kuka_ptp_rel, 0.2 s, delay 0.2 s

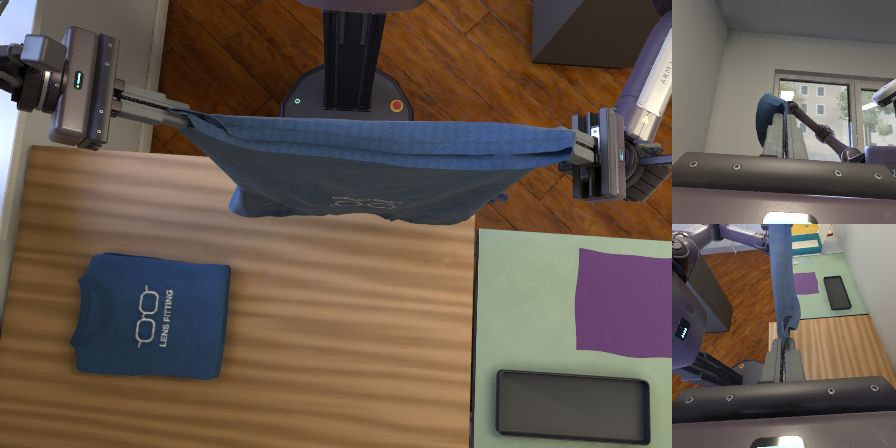R joints 155 59 -122 90 -71 74 -123, 447 -209 1520, 1 80 -60, 100 -1 0, 3. L joints 51 78 -63 105 64 56 -45, 449 237 1502, 0 -80 60, -100 0 0, 3. Torso joints 908. Base. Camera 644 -22 2074, -14 0 -99, -5 100 1

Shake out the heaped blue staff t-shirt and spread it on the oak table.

R: GRIP(0.1)
L: GRIP(4.5)
